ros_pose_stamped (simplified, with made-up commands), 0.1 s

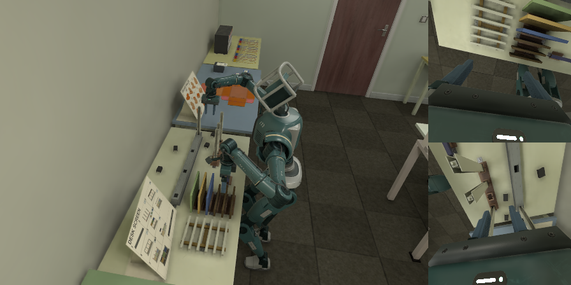R 456 -232 339, 0 0 -100, 100 0 0, 41. L 269 420 352, 0 0 -100, 0 -100 0, 110. Base. Camera 200 1485 1342, 10 -81 -58, -99 -16 5
right_pose: {position: {x: 0.4555, y: -0.2316, z: 0.3389}, orientation: {x: 0.709, y: 0.706, z: -0.001, w: 0.002}}
right_gripper: {position: 0.0408}
left_pose: {position: {x: 0.2689, y: 0.4202, z: 0.3520}, orientation: {x: -1.000, y: -0.001, z: 0.001, w: 0.000}}
left_gripper: {position: 0.1100}
base: {forward: 0.0000, left: 0.0000, turn_left: 0.000}

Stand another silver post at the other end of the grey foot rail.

right_pose: {position: {x: 0.4265, y: -0.1855, z: 0.3359}, orientation: {x: 0.708, y: 0.706, z: -0.001, w: -0.002}}
base: {forward: -0.0001, left: -0.0001, turn_left: 0.000}
